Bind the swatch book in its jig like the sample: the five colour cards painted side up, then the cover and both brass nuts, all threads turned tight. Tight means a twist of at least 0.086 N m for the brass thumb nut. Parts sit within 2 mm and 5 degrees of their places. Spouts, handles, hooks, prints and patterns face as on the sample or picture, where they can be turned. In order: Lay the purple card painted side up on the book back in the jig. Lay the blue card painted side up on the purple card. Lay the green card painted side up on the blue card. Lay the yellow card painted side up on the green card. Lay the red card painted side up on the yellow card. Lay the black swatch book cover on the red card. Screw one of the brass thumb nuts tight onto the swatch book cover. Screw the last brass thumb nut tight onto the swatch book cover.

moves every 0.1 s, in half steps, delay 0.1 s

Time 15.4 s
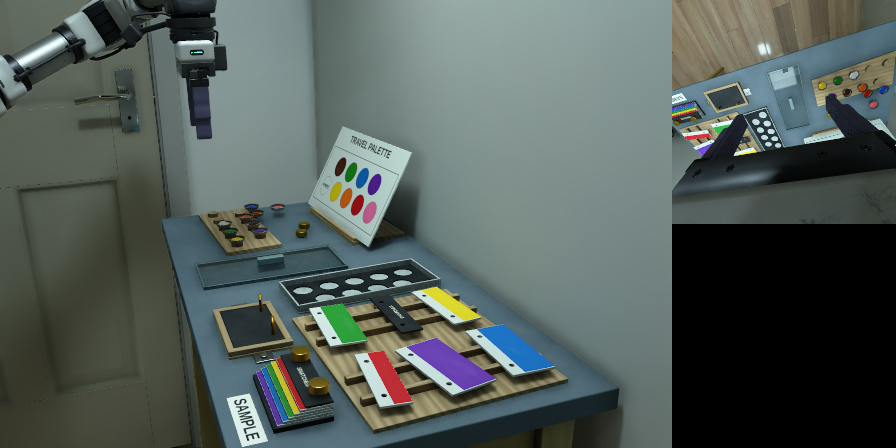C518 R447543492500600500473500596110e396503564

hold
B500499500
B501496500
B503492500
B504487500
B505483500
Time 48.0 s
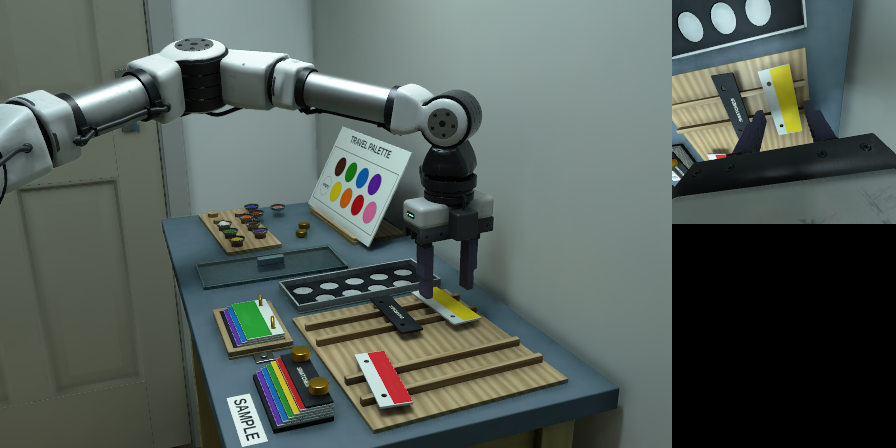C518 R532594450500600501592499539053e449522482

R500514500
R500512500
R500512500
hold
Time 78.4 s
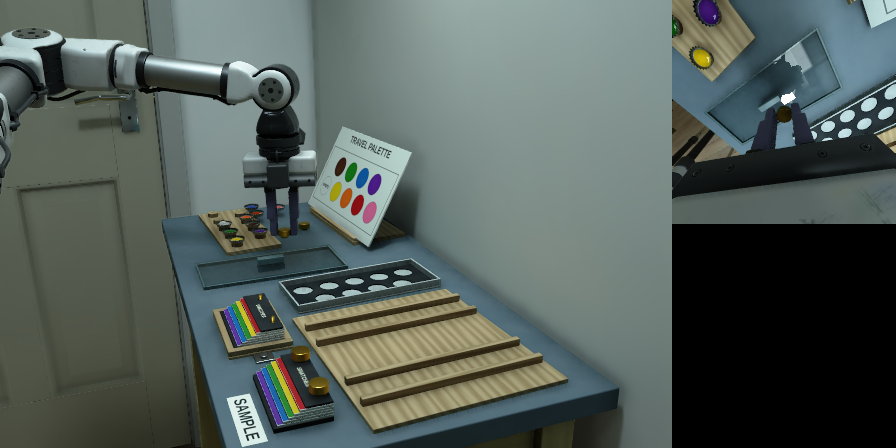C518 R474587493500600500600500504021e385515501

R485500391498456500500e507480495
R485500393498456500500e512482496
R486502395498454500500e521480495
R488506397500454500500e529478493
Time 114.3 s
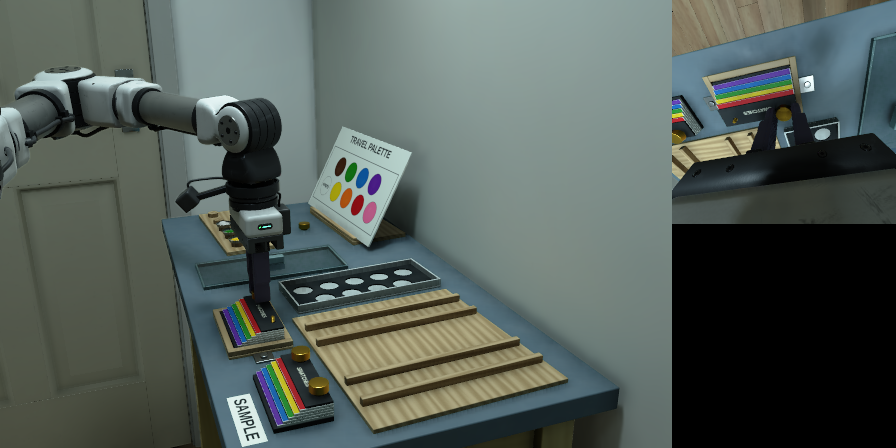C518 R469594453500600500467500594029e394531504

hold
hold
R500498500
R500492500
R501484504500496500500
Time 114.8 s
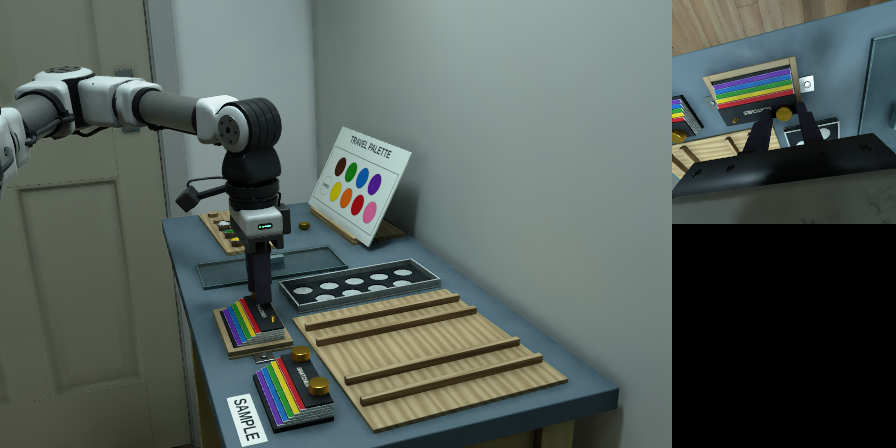C518 R469593453500600500467500594035e394530504

R502478512500486500500
R504476528500470500500
R505478548500450500500
R509484567500430500500
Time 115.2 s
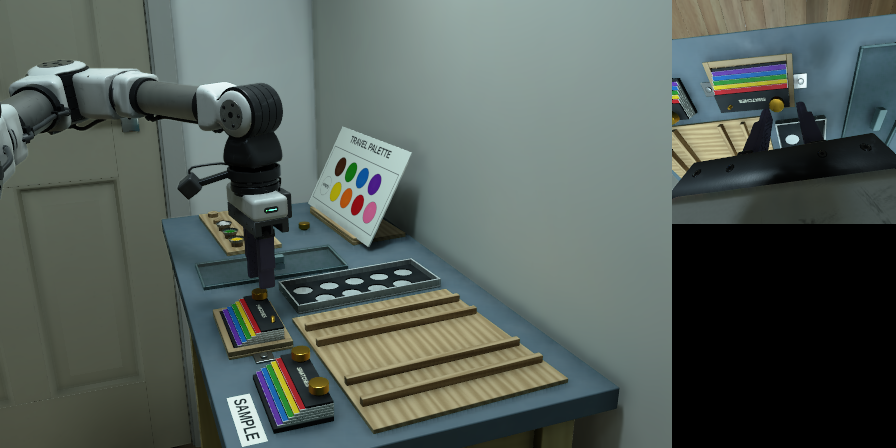C518 R470589457500600500452500588035e393528504

R511492581500414500500
R512498589500406500500
R513500593500402500500
R513500593500402500500
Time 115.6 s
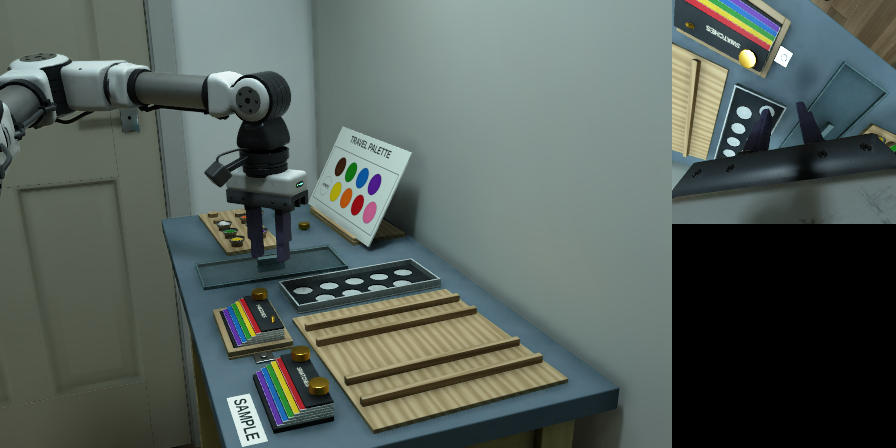C518 R472587478500600499405500533035e386525503

R513500593500402500500
R512500591500402500500
R512500591502402500500e500500500
R513500593502402500500
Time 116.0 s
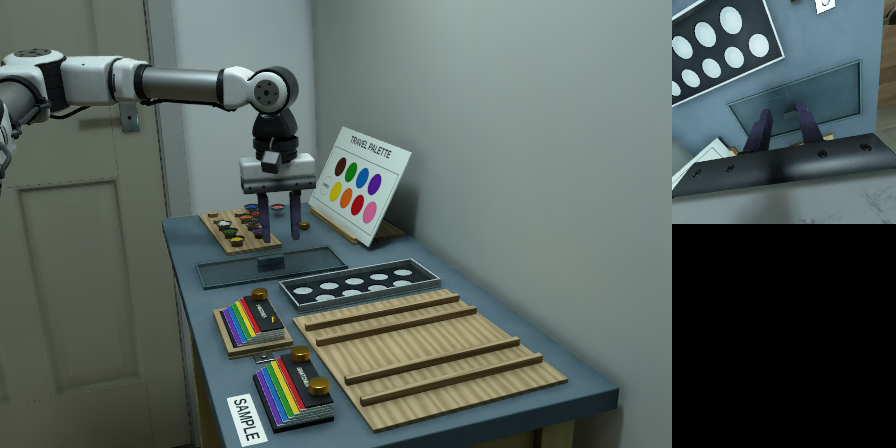C518 R474587495500600499405500470035e384524503

R513500593500402500500
R512498591500402500500
R510498592502402500500
R510500592502402500500
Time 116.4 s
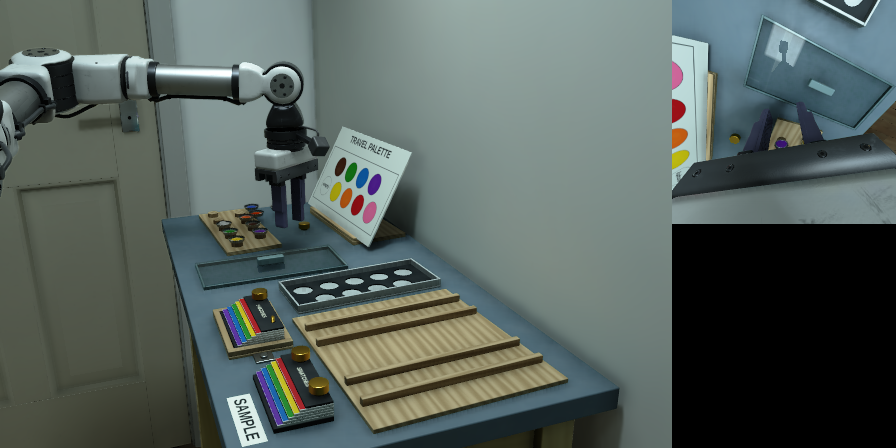C518 R477587515500600499450499414035e387524503

R512500591500402500500
R512502591500404500500
R512506589502406500500
R511510581502414500500
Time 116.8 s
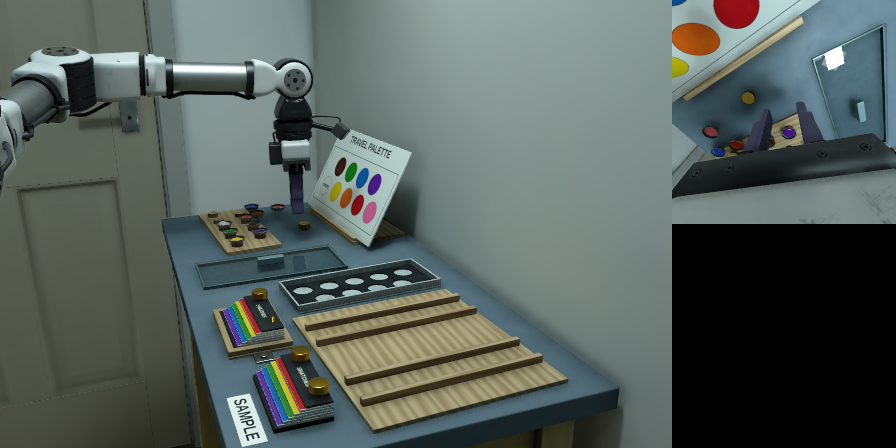C518 R479588537500600499528500404035e396524503

R510514565500432500500
R507516545500452500500
R504514524502474500500
R501510508502490500500
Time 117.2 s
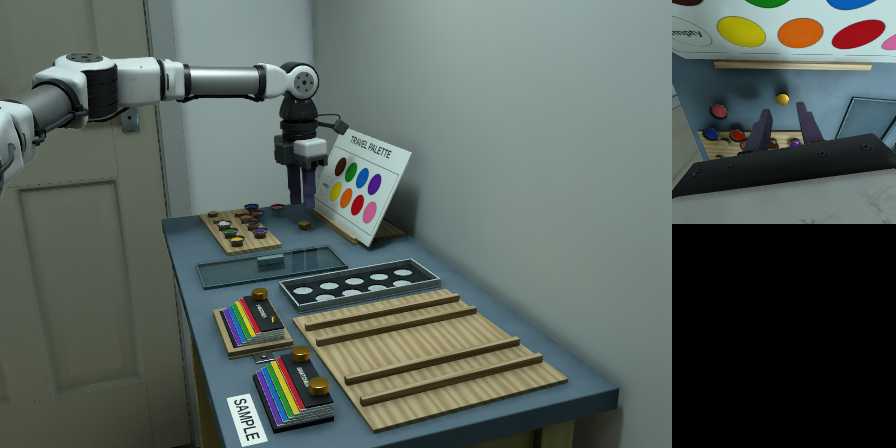C518 R481591547500600499561500421035e402526503

hold
hold
hold
R502512500
R504526499
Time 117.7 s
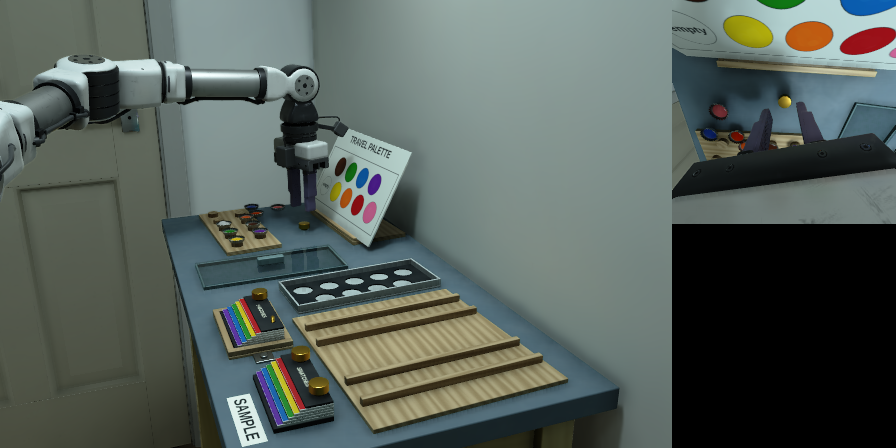C518 R481592548500600500563500422035e403527503

R504532499
R502530500
R500528500
R500528500
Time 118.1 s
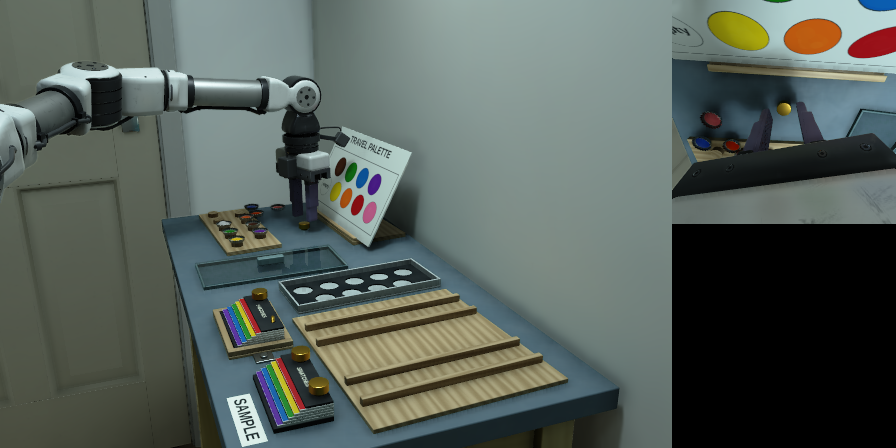C518 R481598548500600500562500422035e403530503

R500516500
R500506500
hold
hold
R500500500500500500481
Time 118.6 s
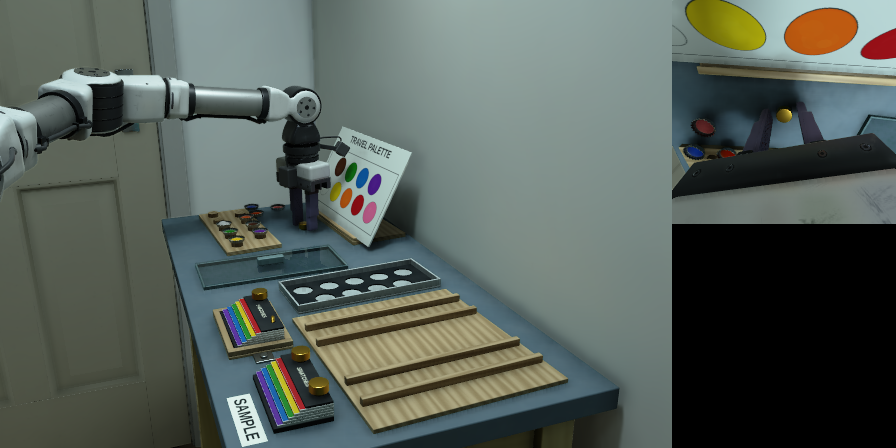C518 R481601548500600500562500422035e403531503

hold
hold
hold
hold
hold
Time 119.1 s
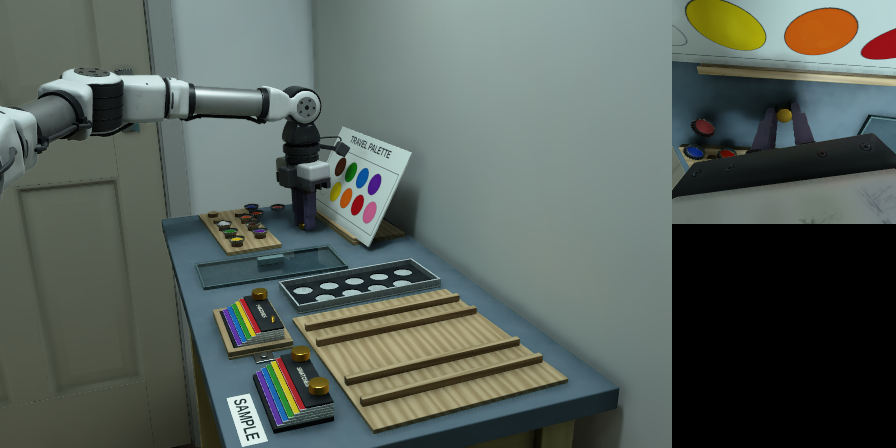C518 R481601548500600500562500422021e403531503

R500492500
R500480500500500500493
R499462496500498500500
R498446490500496500504
R498444476500492500500
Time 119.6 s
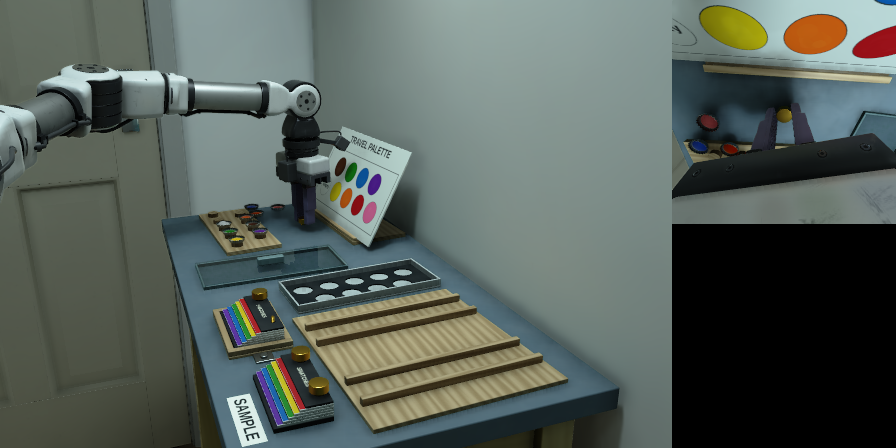C518 R481596547500600500563500423021e402527503

R497456456500486500500
R498474434498478500500
R495488414498470500500
R493498402498466500500
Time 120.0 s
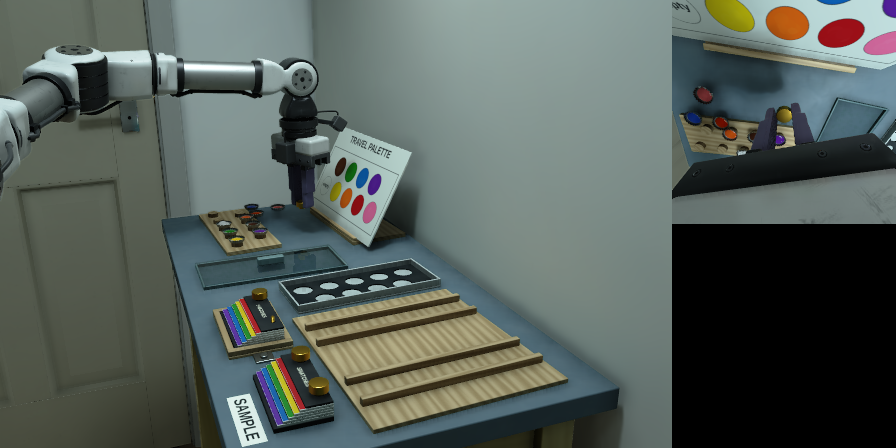C518 R481587536500600500573500431021e396521502

R492500400500466500500
R494502398498466500500e473482496
R494502398498466500500e481486497
R494502398498466500500
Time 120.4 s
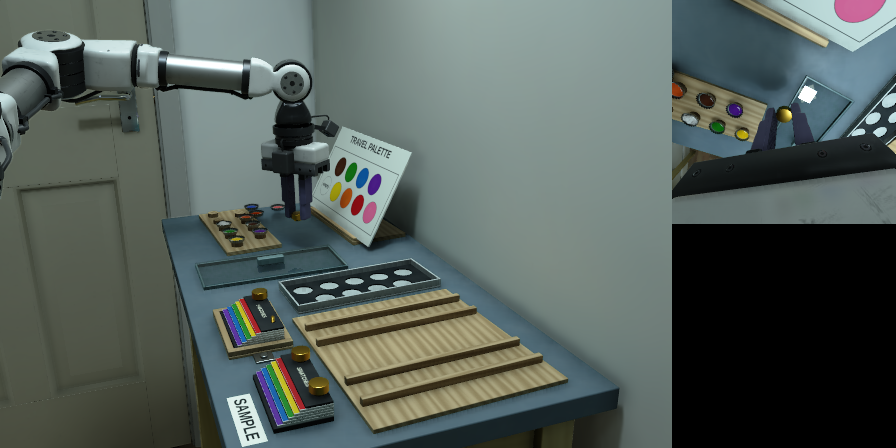C518 R479587517500600500586500449021e391517502

R494500398498466500500
R492500400498466500500
R492500400498464500500
R494500400500464500500
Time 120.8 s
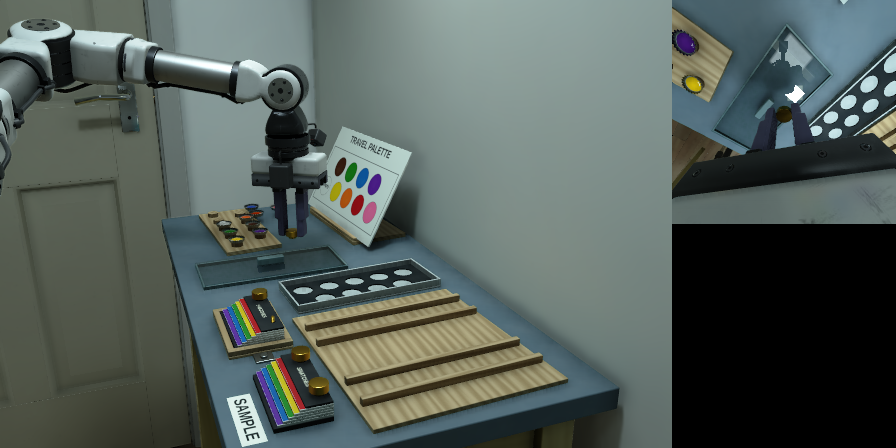C518 R478587493500600500597500475021e389512500

R494500398500466500500e516498499
R494500398498466500500e519516505
R494502400498466500500e527506502
R494502400498466502500e536490496
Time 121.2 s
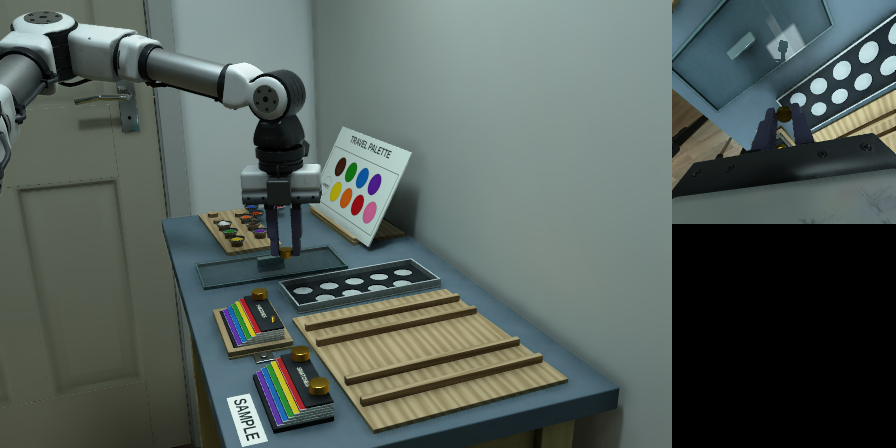C518 R477587471501600500600499501021e394511500

R494500398500466500500
R492502400500464500500e546500497
R493504404498466500500e553520500
R495508416498470500500e552516498
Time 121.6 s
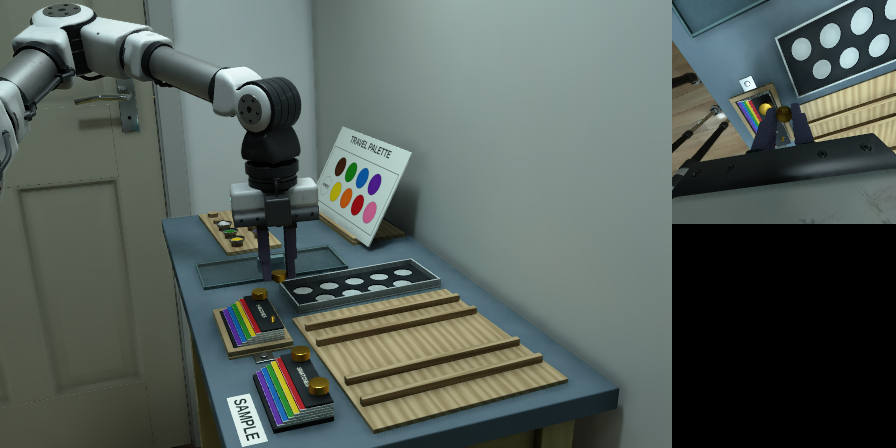C518 R476588452500600501597499523021e401509499

R496512434500476500500
R497512456500484500500
R499510478498492500500
R501506492
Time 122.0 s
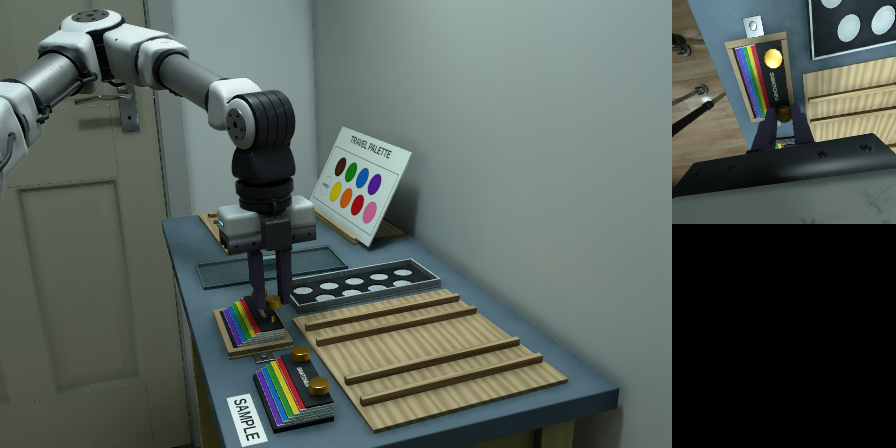C518 R475590437500600500592500540021e411511498

hold
hold
hold
R500502502
R500504502
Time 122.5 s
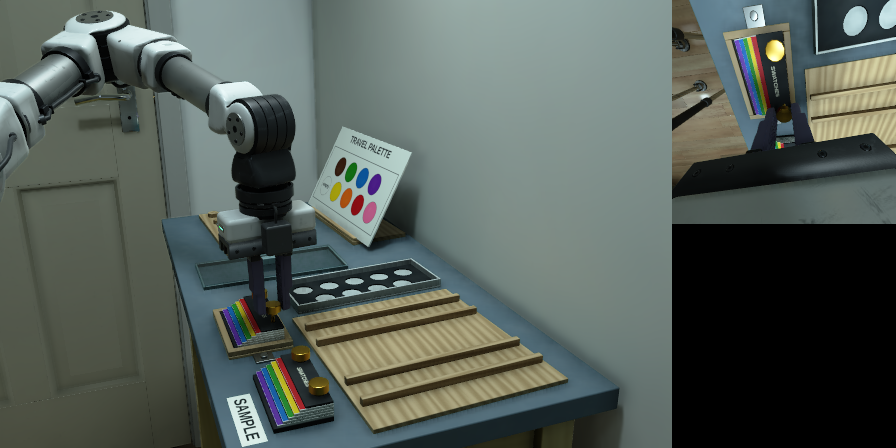C518 R475591436500600500591500541021e412511498

R500508502
R500510500
R500510500
R500512500
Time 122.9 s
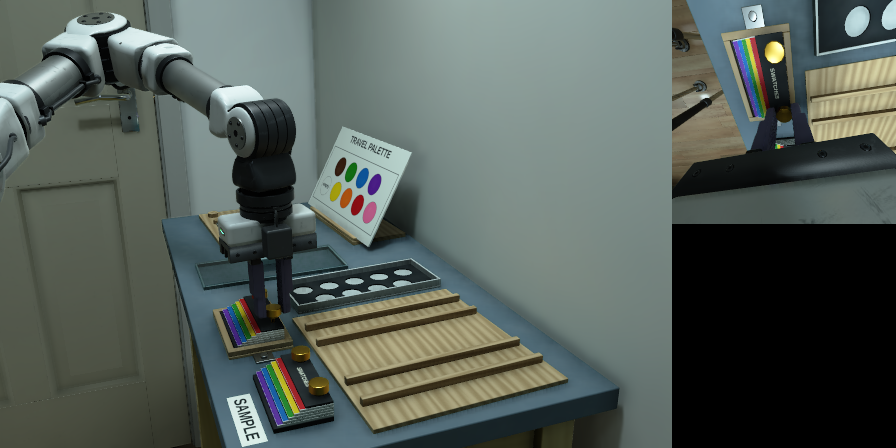C518 R475592436500600500591500541021e412512498

R500514500
hold
R500500500
hold
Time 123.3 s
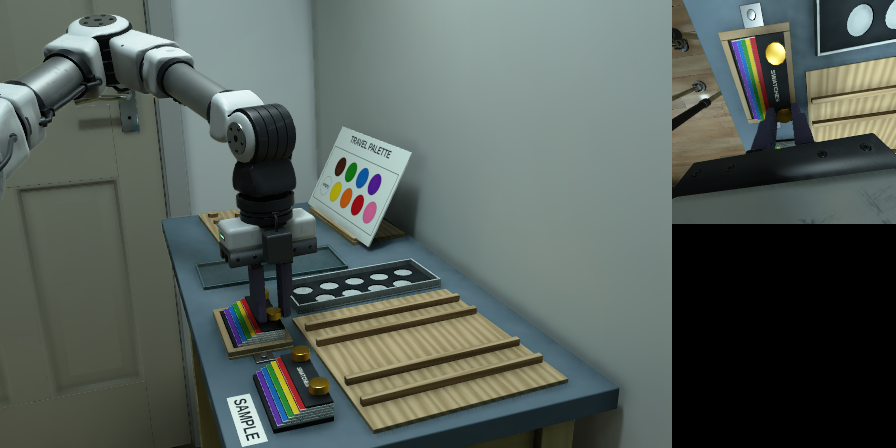C518 R475593436500600500591500541021e412513498

hold
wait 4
R500500500500524500500
R500502500500562500500
R500502500502586500500
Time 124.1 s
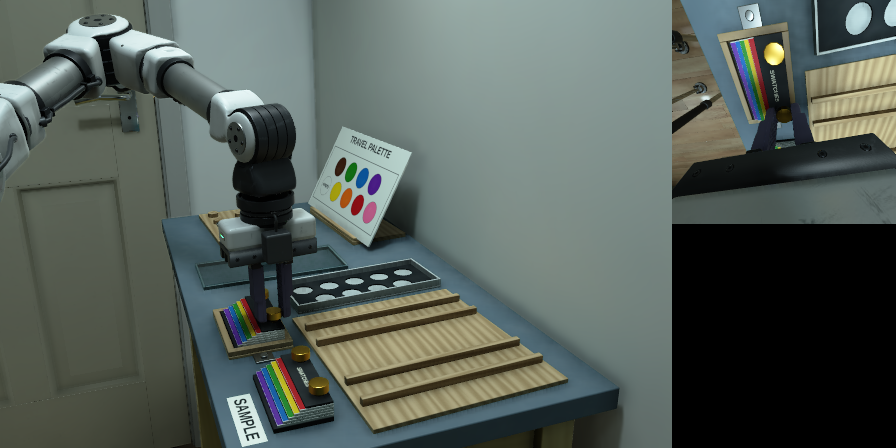C518 R475593436500600500596500529021e412514498

R498504500502592500500
R498504500500592502500
R498502500500594502500
R498502500500594500500
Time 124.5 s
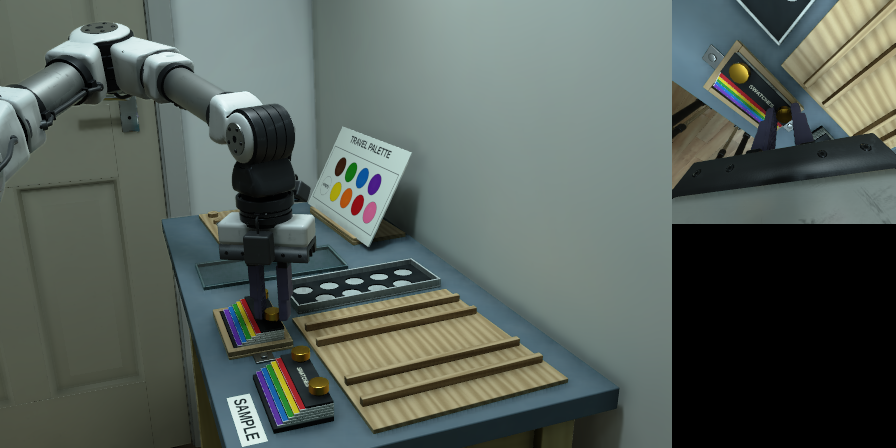C518 R475593436500600500593500462021e412516499

R498502500500594500500
R500502500500594502500
R500504500500594502500
R500502500500592500500
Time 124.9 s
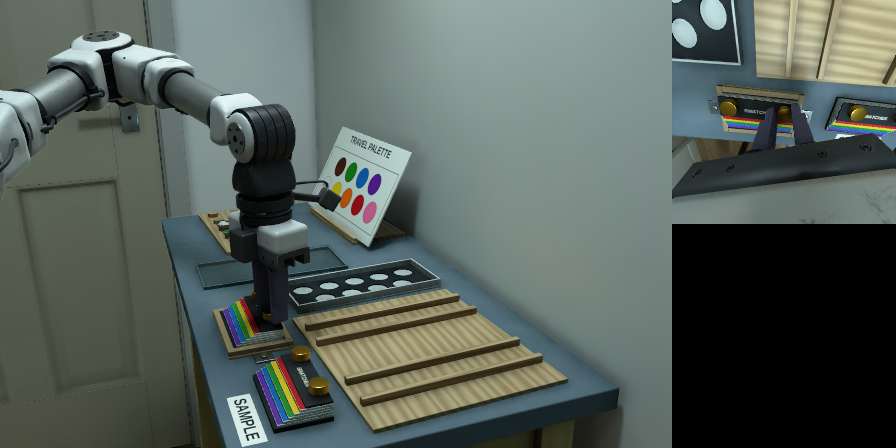C518 R475593436500600500547500412021e412519500

R498502500500592500500
R498502502500594500500
R498504502502594500500
R498502502502594500500
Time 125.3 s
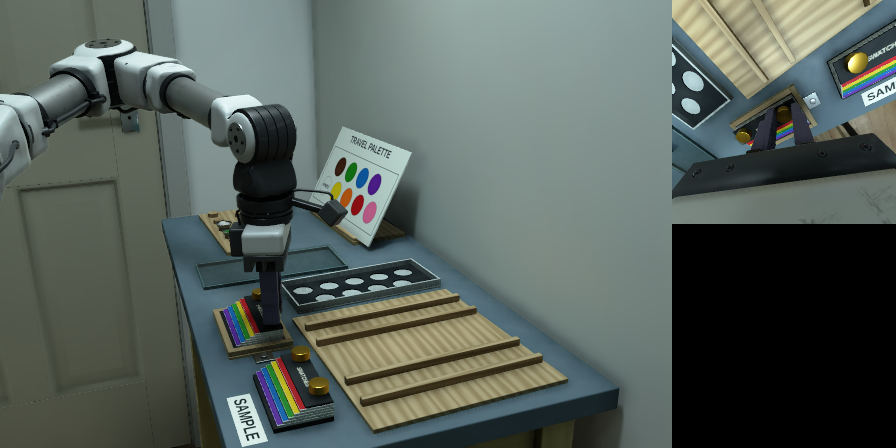C518 R475593436500600499488499401021e412521500

R498502502500594500500
R498502502500592500500
R498504502502592500500
R499504504502594500500
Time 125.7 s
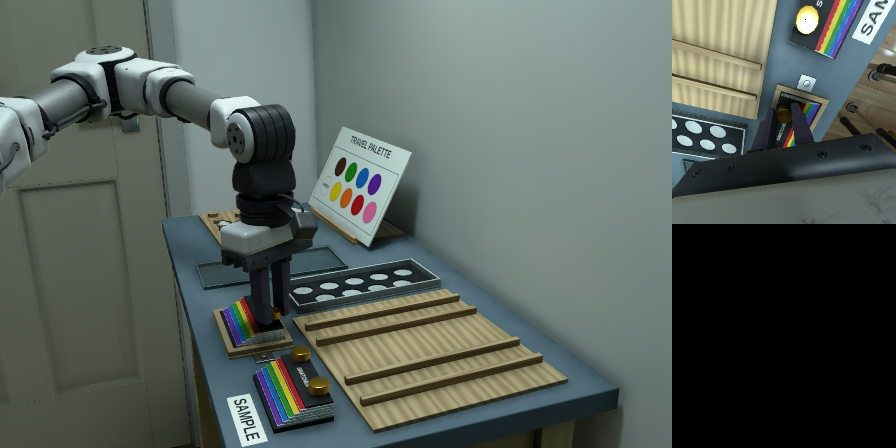C518 R475593436501600499428500431021e412524501

R499502504502594502500
R501502504502592502500
R501502504500592500500
R501504504500594500500
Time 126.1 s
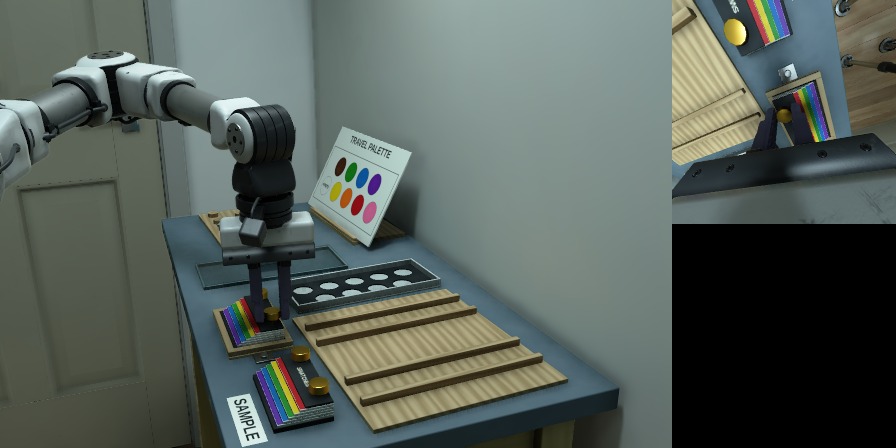C518 R475593436500600500400500493021e412526501

R501504504502594500500
R501502504502594500500
R501502504502592500500
R501502504502592500500
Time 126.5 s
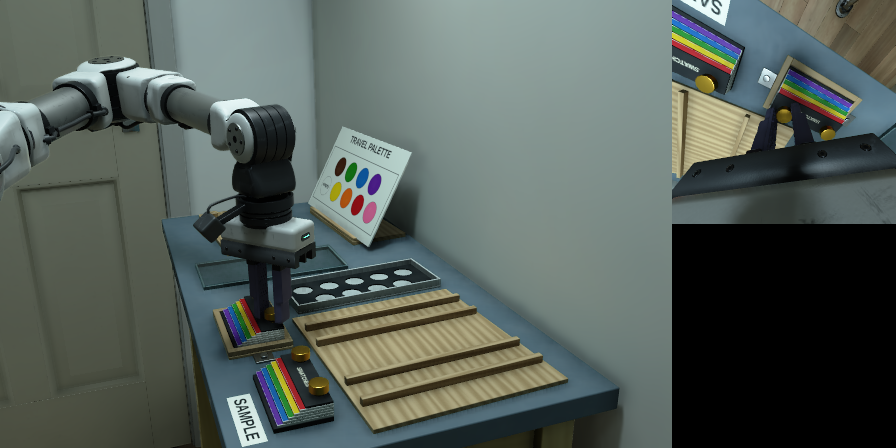C518 R475594436500600499424500565021e412528501

R503502504502594500500
R502502502500594500500
R502502502500592500500
R502504502500592498500
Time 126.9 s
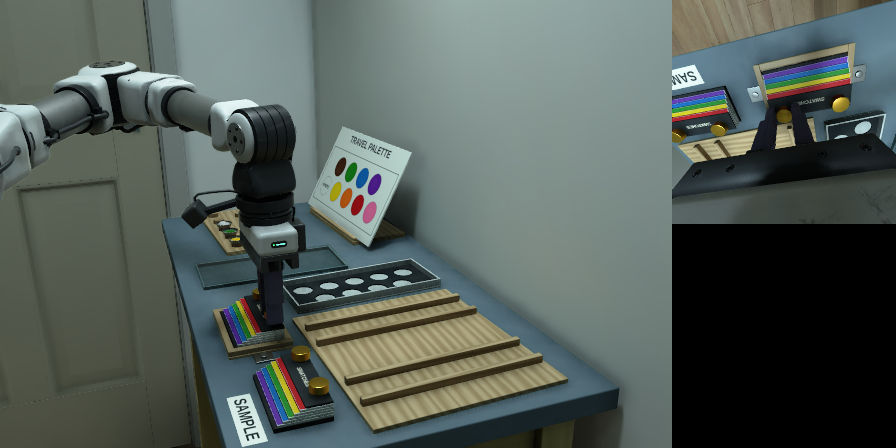C518 R475594436500600500475500597021e412529501

R502502502500594498500
R502502500502594500500
R502502500502588500500
R502502500500556500500
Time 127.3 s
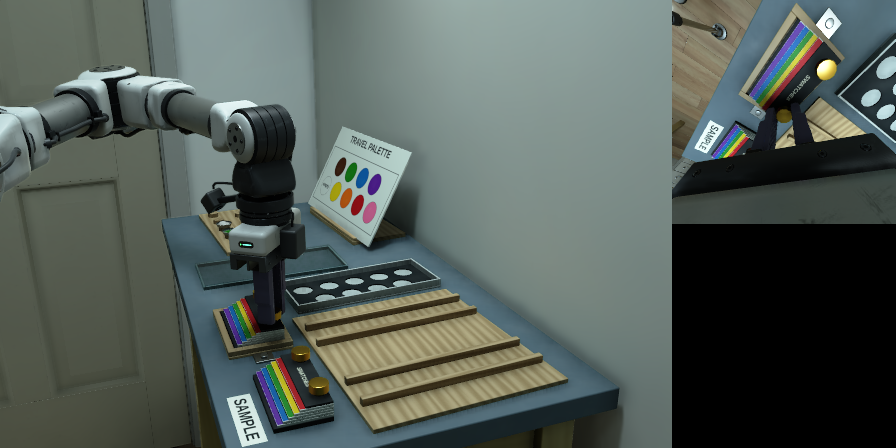C518 R475594436500600500550500587021e412531502

hold
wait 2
R500500500500500500500
hold
hold
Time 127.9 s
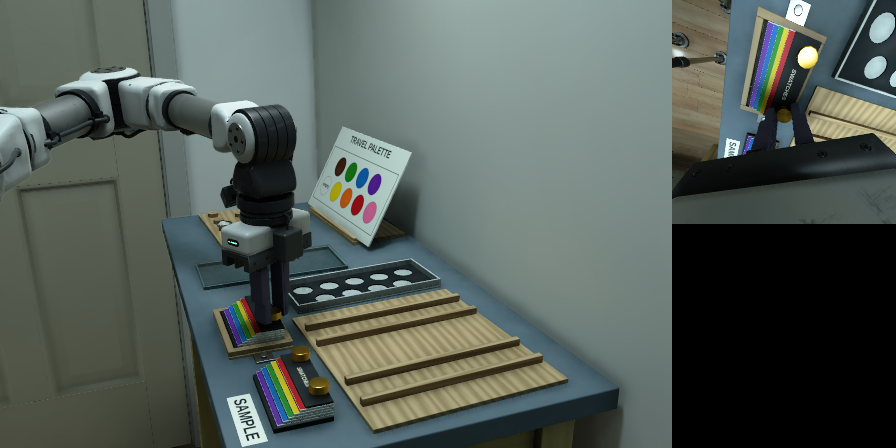C518 R475594437500600500564500577021e412531502

hold
R500500500500500500510
R500500500500500500509
hold
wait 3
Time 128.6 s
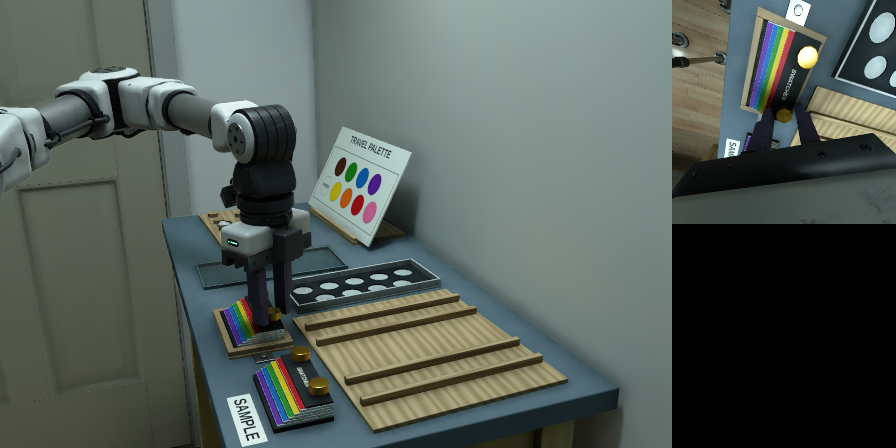C518 R475594437500600500564500577030e412531502

R500500500500482500500
R502502500500438500500
R502502500500402500500
R500502500500390500500
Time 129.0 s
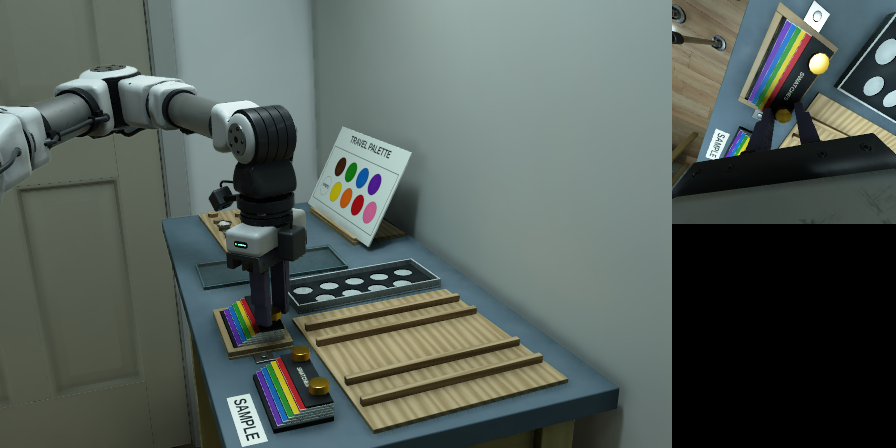C518 R475594437500600500538500592030e412530502

R500500500500388500500
R500500500500386500500e498494500
R500500500500386500500
R500500498500386500500
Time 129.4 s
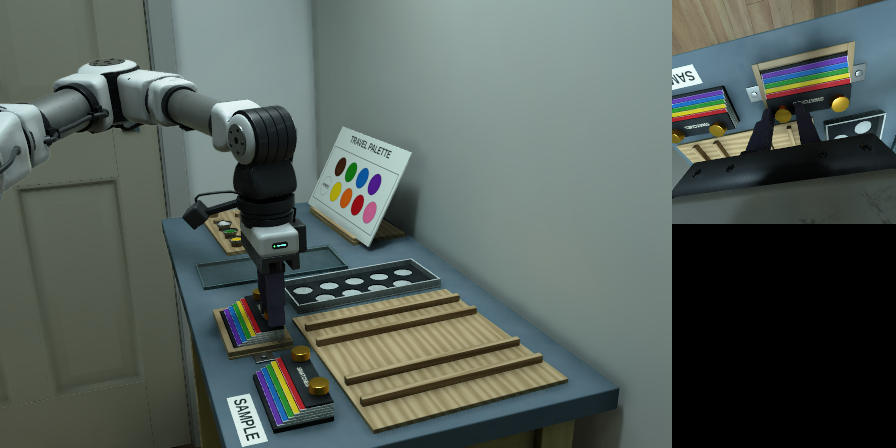C518 R475594437500600500448500585030e412528501

R500500500500386500500
R500500500500388500500
R500500500500388500500e498492500
R500500500500386500500
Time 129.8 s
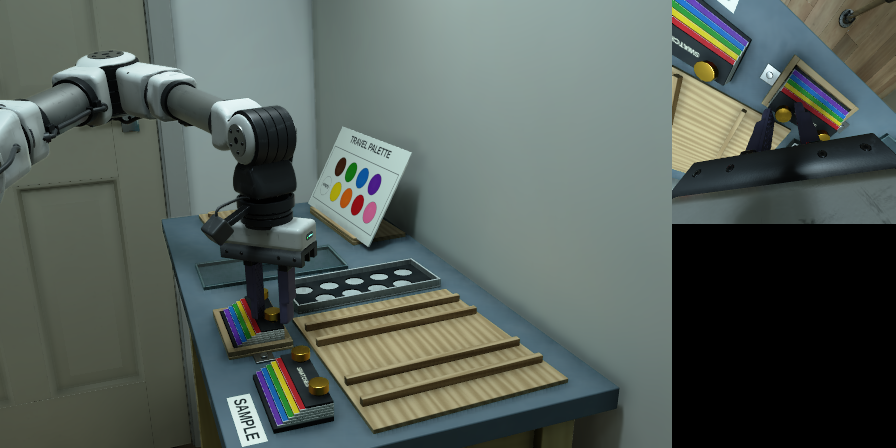C518 R475594436500600500402500519030e412525501

R500500500500386500500
R500500500500388500500
R500500500500388500500e498492500
R500500500500386498500
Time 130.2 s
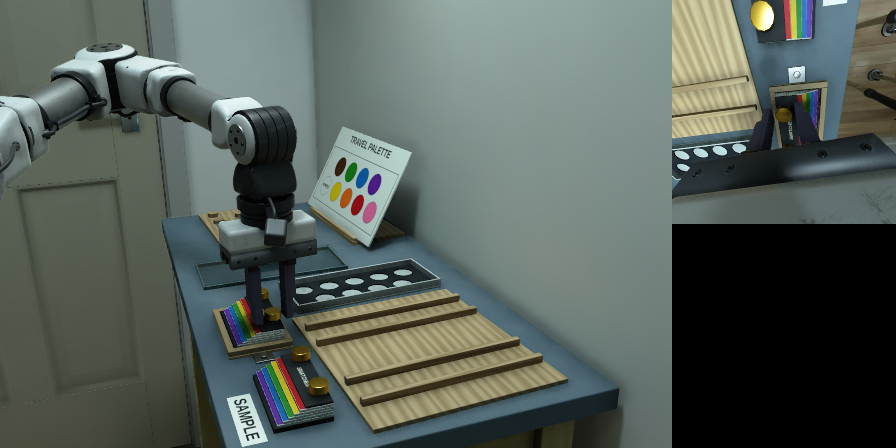C518 R475594436500600500420500440030e412522500

R500500500500386498500
R500500500500388500500
R500500500500388500500
R500500500500386500500
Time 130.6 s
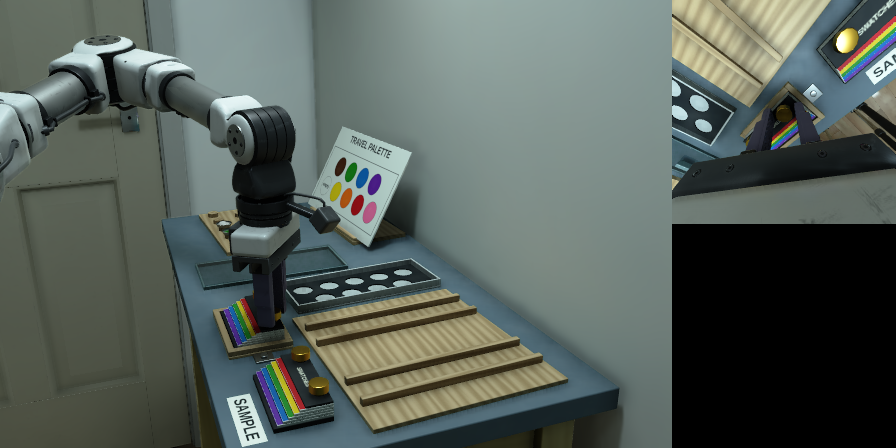C518 R475594436500600500491500400030e412519500

R500500500498386500500
R500500500498386500500
R500500500500386500500e501486496
R500500500500388500500
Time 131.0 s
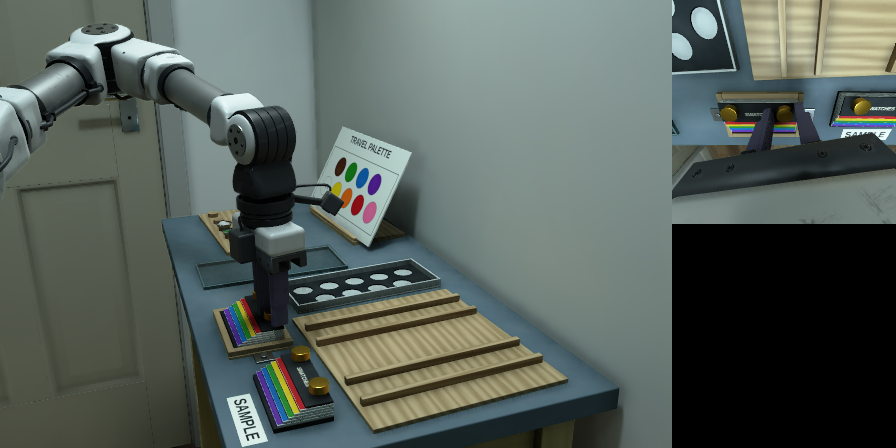C518 R475594437500600500569500427030e412515499

R500500500500388500500
R500500500500386500500
R500500500500386500500
R500498498500388500500
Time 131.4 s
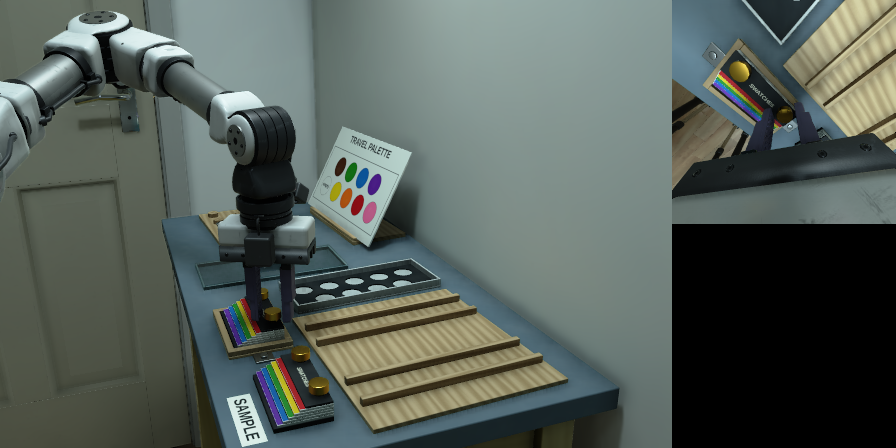C518 R475594437500600500600500502030e412510497

R500498498500404500500e501488496
R500500500500446500500
hold
hold
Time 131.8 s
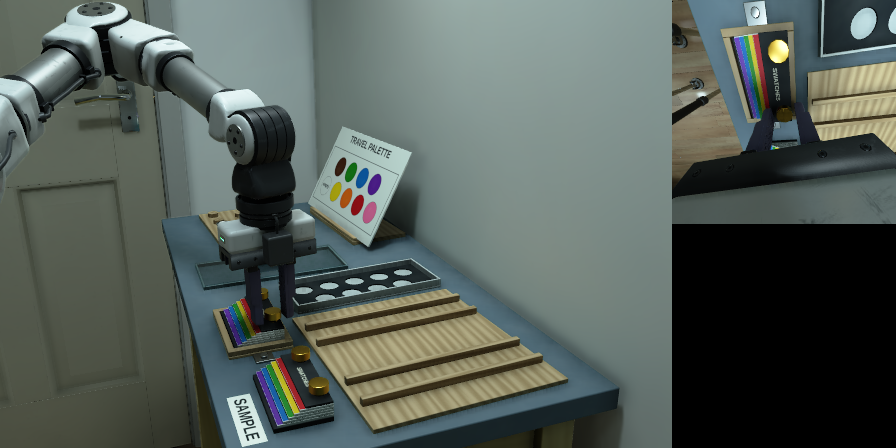C518 R475594436500600500589500545030e413508497

hold
R500500500500500500484
hold
hold
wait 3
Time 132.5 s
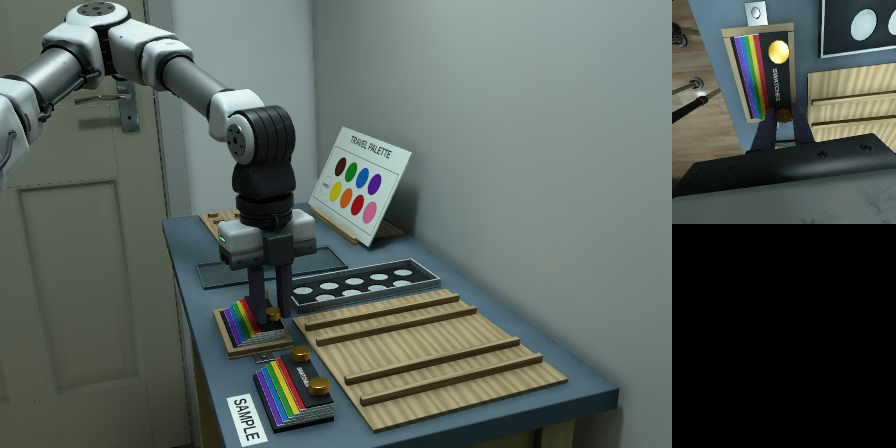C518 R475594436500600500589500545022e413508497

R500500500500518500500
R500500500500560500500
R500500500500596500490
R500500500500612500500
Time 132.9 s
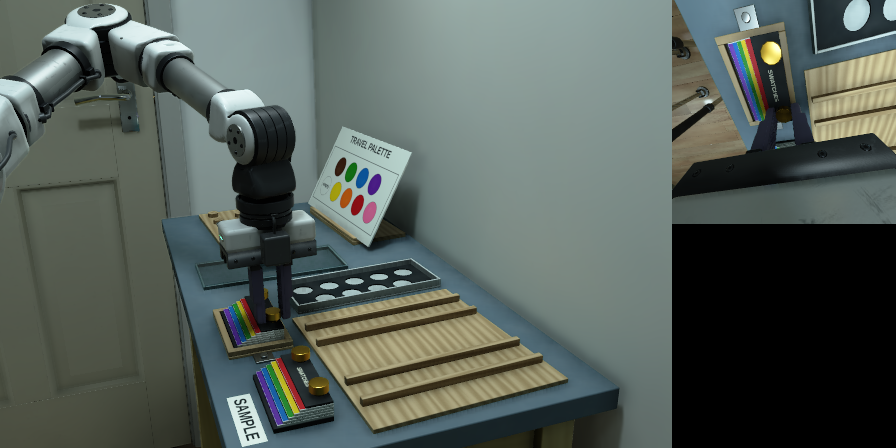C518 R475594436500600500598500518021e412511497

R500500500500614500500
R500500500500614500500
R500500500500612500500
R500500500500612500500
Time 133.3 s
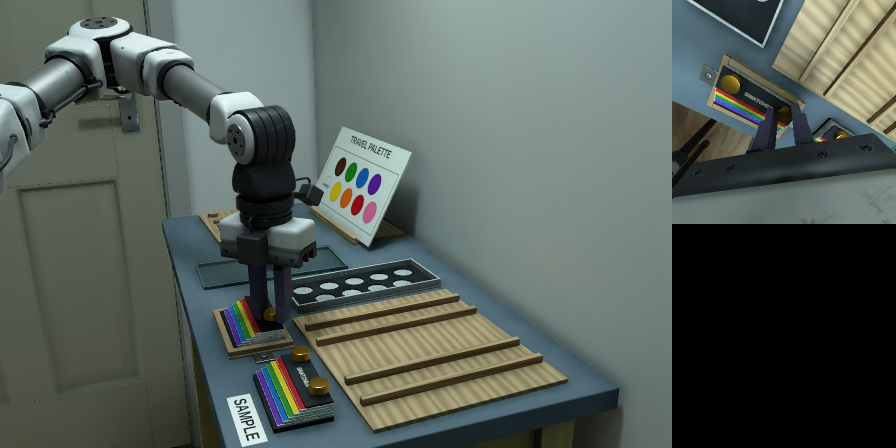C518 R475594436500600500579500438021e412515499

R500500500500614500500
R500500500502614500500
R500500500502612500500
R500500500500614500500
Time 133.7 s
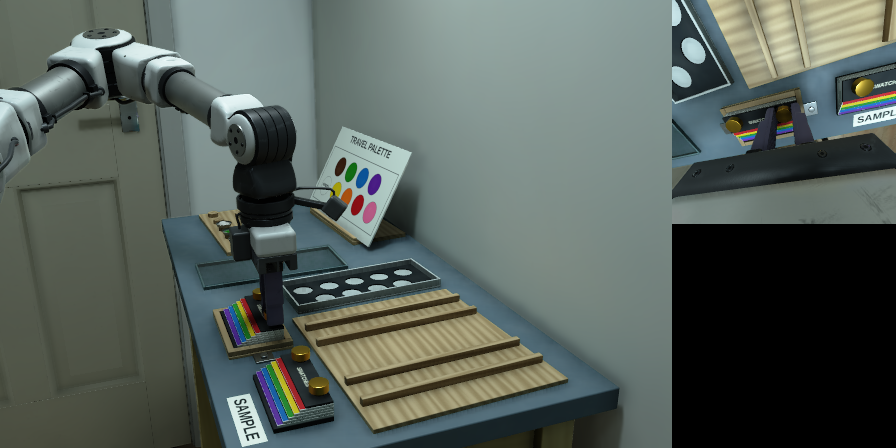C518 R475594436500600500507500400021e412518500

R500500502500614500500
R500500502500612500500
R500500500502612500500
R500500500502614500500
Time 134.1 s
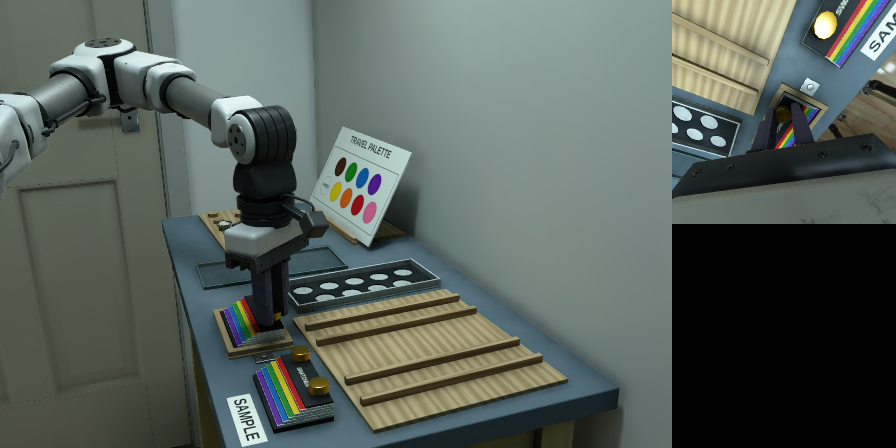C518 R475594436500600499439500421021e412521500

R500500500500614500500
R500500500500614500500
R500500502500614500500e499522504
R500500502500612500500
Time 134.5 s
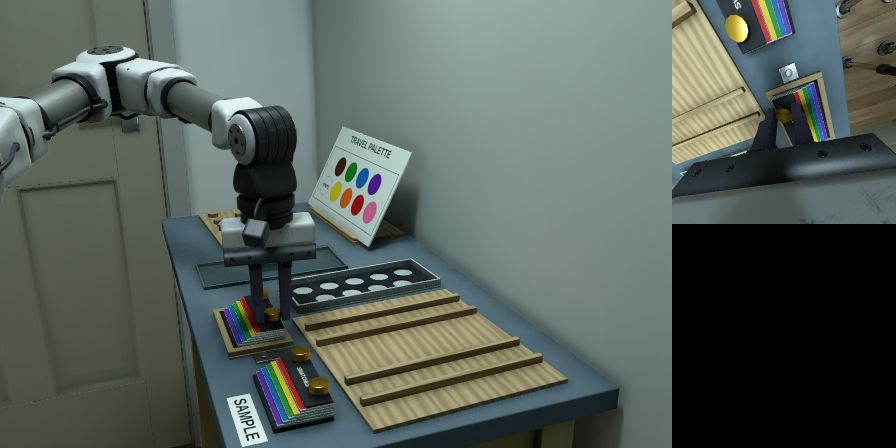C518 R475594436500600500400500503021e413525501

R500500500500612500500
R500500500500614498500
R500500500500614498500
R500500500500614500500
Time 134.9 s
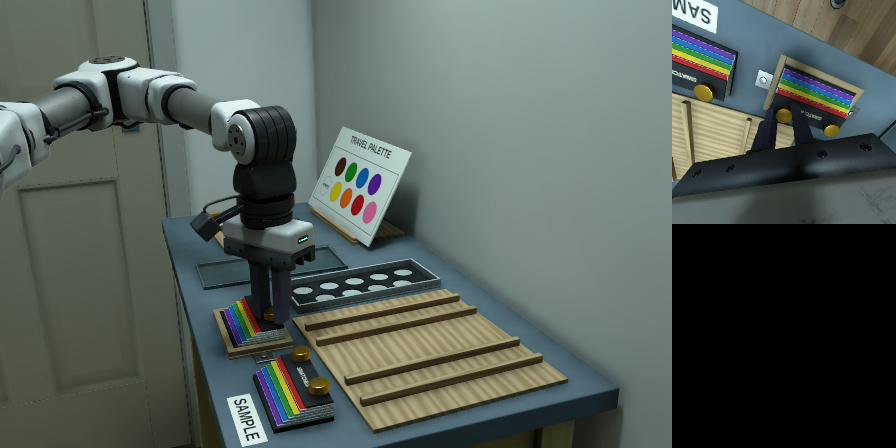C518 R475594436500600500428500569021e412527501

R500500500500612500500
R500500500500612500500
R500500500500614500500
R500500500500614500500
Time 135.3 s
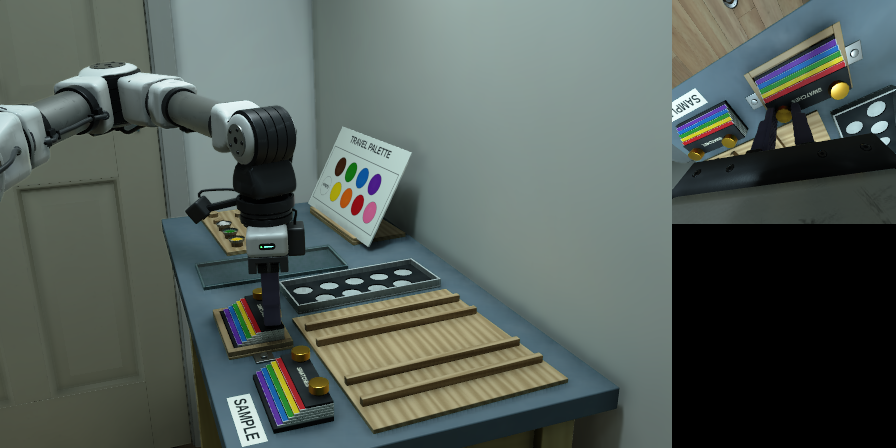C518 R475594436500600500513500599021e412530502

R500500500500596500500
R500500500500554500500
hold
hold
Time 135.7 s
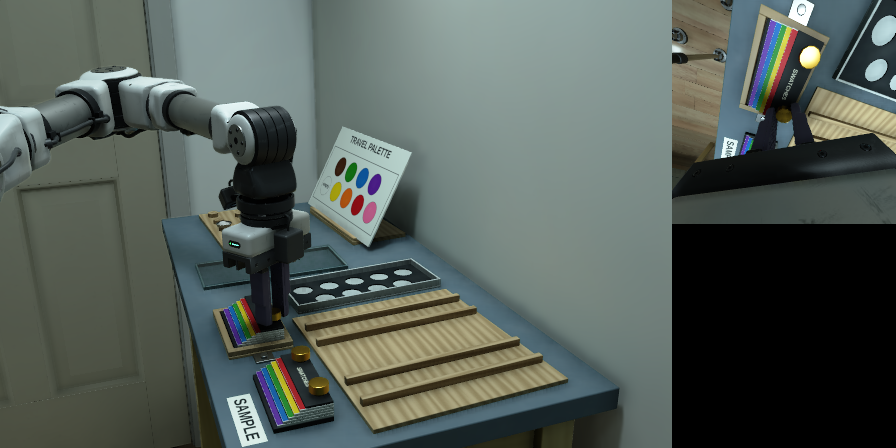C518 R475594436500600500563500577021e412531502

R500498500500500500510
R500498500500500500509
hold
R500500500
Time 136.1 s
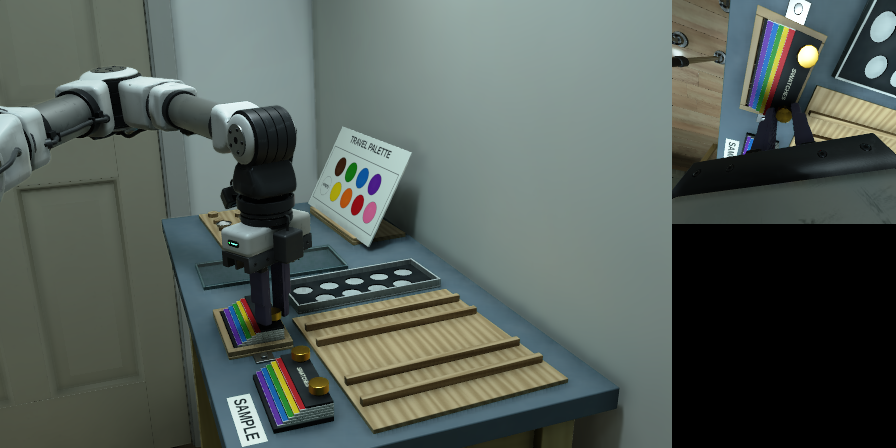C518 R475594436500600500564500577031e412531502

R500502500500496500500
R500500500500462500500
R500500500500418500500
R500500500500394500500e500498500
